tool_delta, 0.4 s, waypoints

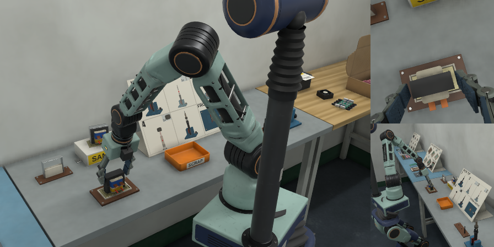R -206 797 1115, -21 94 28, 80 0 59, 78. Camera 1675, 1 48 88, 100 -3 0

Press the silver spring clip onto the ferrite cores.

R506499486500500499499
